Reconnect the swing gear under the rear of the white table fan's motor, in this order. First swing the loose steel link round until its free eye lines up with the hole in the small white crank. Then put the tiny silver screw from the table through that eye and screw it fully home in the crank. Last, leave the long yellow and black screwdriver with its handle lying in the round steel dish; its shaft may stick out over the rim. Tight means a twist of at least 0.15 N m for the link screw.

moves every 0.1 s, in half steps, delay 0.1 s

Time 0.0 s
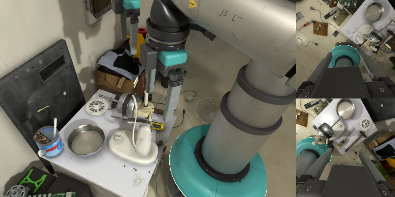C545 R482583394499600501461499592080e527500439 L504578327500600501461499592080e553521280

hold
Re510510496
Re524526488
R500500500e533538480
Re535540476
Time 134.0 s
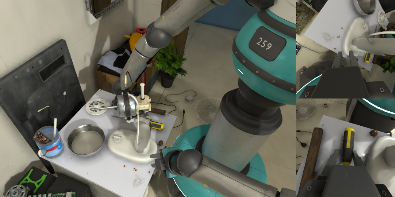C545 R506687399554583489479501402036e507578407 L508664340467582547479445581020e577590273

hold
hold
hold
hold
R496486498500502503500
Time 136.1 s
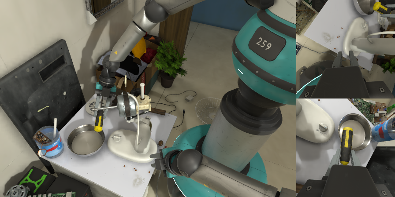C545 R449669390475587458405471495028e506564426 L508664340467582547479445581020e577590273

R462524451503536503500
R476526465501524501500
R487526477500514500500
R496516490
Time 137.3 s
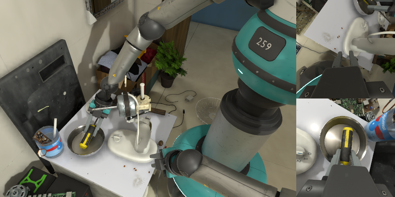C545 R442680378463587467407468519028e501572409 L508664340467582547479445581020e577590273

R500506500
hold
hold
hold
R500500500500500500511
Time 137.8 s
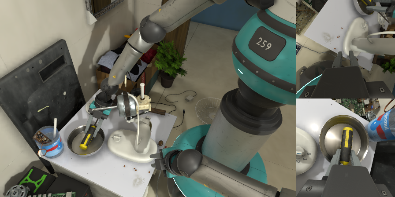C545 R442681378463587467407468519028e502574408 L508664340467582547479445581020e577590273

hold
hold
hold
R501492501 L502496493
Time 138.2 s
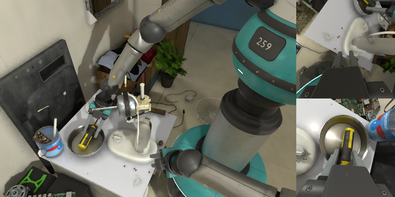C545 R442681378463587467407468519039e502574408 L508664340467582547479445581020e577590273

R508480506 L502488482
R512464513500500497500 L503480465
R518450522500500494500 L504472452
R520436533498502489500 L506468445
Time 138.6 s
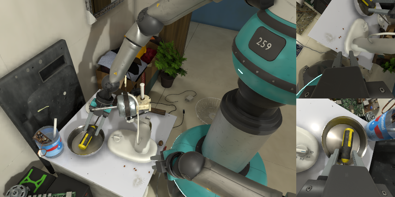C545 R443678378463587467407468519039e499568413 L508662337467582547479445581020e579589270

R523426542496504481500 L507470446
R520426542495502480500 L506476456
R513432537495502483500 L502482470
R509452527496500487500 L501488483
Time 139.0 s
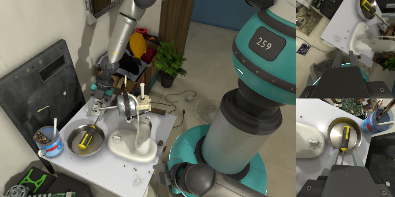C545 R447662387472590466405478522039e494550424 L510655325467582547479445581020e582584260

R502478511
hold
hold
hold
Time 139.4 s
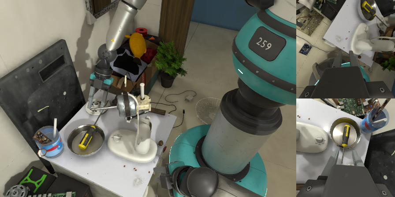C545 R448655390477591465404484522039e495545429 L510654323467582547479445581020e582582258

Le495496494
Le486490488
Le483488485
L496498501500500500480e481490488
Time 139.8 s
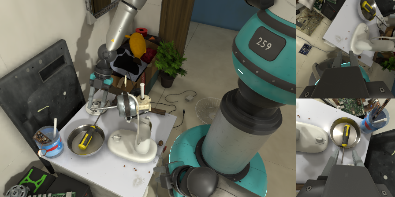C545 R448655390477591465404484522039e495545429 L510654323467582547479445581020e581581257

L484490509499500499500e475496499
L470480520496502496500
L454470532496502493500
L439462538495502491500
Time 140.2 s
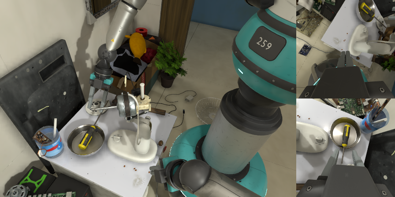C545 R448655390477591465404484522039e495545429 L505651326469583546478447582000e575580257

L432458542493502490500
L432456544493502490500
L431454546492502491500
L431454546492502491500
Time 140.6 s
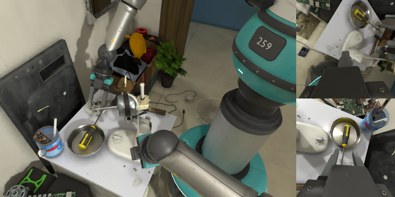C545 R448655390477591465404484522039e495545428 L493643334475587543476452584000e559581265

L429454544492500491500
L429456544492500491500
L431454546490502493500
L432456544490502493500
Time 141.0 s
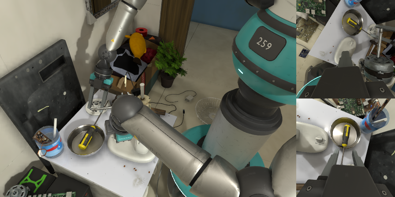C545 R448655390477591465404484522039e495545428 L477633343482591538474459587000e540577278

L439460540492502494500
L452470534495502494500
L471484530
L486494529
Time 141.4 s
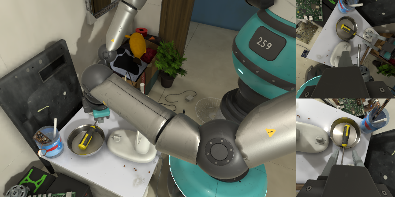C545 R448655390477591465404484522039e495545428 L463624353488594532474466590000e526567293

L492500524
L494500520
L495500518
L495500518
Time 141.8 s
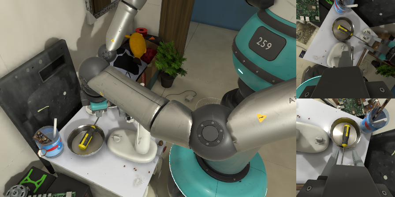C545 R448655390477591465404484522039e495545428 L462624358488594532474466590000e524565299

L495500518
L494500520
L494500520
L497500517
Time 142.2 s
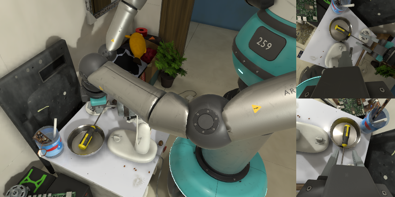C545 R448655390477591465404484522039e495545429 L461624362488594532474466590000e523563303

L498498513e494490505
L498498510e493490501
Le496494498
hold
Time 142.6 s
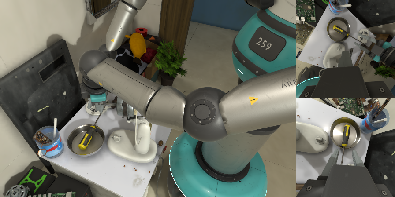C545 R448655390477591465404484522039e495545429 L460624364487594532474466590000e522561305

hold
L505498482
L511496462
L518490440
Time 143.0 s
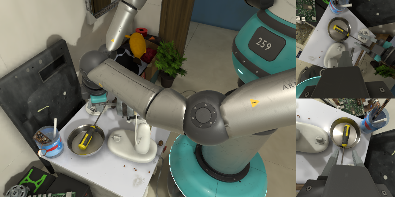C545 R448655390477591465404484522039e495545429 L461624362487594532474466590000e522562303

L525484427500500500540
L534482416
L538480418500500500500
L538482426
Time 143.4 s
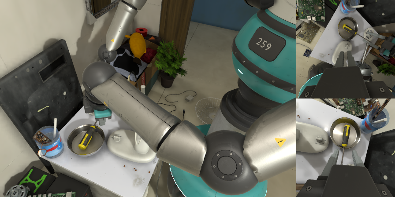C545 R448655390477591464404484522039e495545429 L467620346487594532474466590014e527566287

L533486442
L521490461e517496460
L511494476
R500500500 L505498490
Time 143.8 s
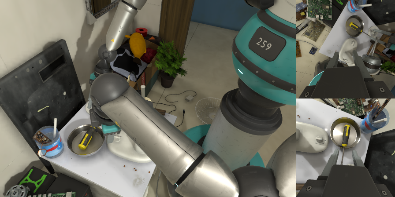C545 R448655390477591465404484522039e495545429 L473617335487594532474465590040e533567273

hold
L500500500
hold
hold
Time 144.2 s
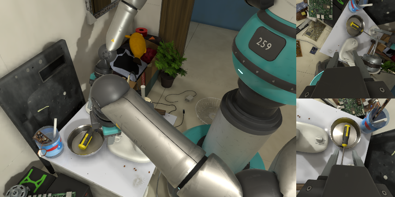C545 R448655390477591465404484522039e495545429 L473617334487594532474466590040e533567272

hold
hold
hold
hold
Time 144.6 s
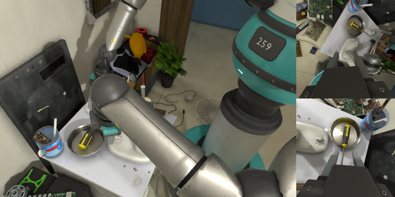C545 R448655390477591465404484522039e495545429 L473617334487594532474466590040e533567272

hold
hold
hold
hold
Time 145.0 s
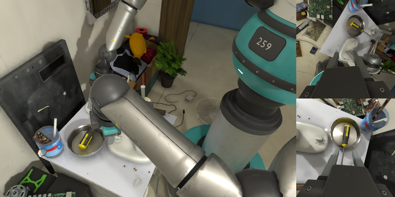C545 R448655390477591465404484522039e495545429 L473617334487594532474466590040e533567272

done
